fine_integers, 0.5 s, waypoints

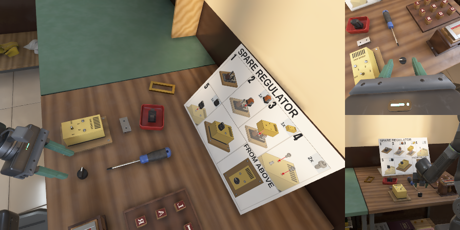R 190 -326 825, -18 -62 -76, -96 27 0, 52. Camera -70 -470 1363, 52 -27 -81, -30 -95 12
19023,-32633,82550,15206,-20120,5541,5226

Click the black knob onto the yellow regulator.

18316,-35242,76057,15196,-20180,5564,4926
